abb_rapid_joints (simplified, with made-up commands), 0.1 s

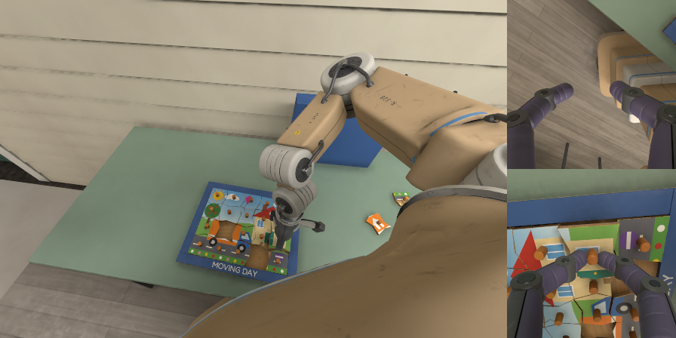R joints 83 26 -118 133 -71 -27 64, 215 -213 57, 0 0 -100, -65 76 0, 8, tips 0 -12 146, 0 13 147. L joints 143 41 -122 124 -73 34 -105, 319 289 327, 0 -1 -100, -4 -100 1, 35, tips 0 26 146, 0 -26 146. Torso joints 504. Base. Head -31 52. Camera 85 -39 627, 53 -32 -78, -52 -85 0
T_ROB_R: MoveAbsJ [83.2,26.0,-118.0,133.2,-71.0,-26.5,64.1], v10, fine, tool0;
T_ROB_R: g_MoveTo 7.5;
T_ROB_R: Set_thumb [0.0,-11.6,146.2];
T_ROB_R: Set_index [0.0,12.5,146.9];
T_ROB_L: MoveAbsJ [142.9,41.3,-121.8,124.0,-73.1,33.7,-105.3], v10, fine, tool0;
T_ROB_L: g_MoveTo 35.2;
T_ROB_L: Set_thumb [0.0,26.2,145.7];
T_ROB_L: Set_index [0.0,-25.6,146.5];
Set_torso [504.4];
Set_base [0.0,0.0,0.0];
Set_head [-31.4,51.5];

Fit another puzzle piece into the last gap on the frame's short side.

T_ROB_R: MoveAbsJ [82.1,26.2,-118.2,131.9,-70.4,-27.3,62.6], v60, fine, tool0;
T_ROB_R: g_MoveTo 0.0;
T_ROB_R: Set_thumb [0.0,-7.1,144.6];
T_ROB_R: Set_index [0.0,5.0,144.0];
T_ROB_L: g_MoveTo 35.6;
T_ROB_L: Set_thumb [0.0,27.0,145.8];
T_ROB_L: Set_index [0.0,-25.7,146.4];
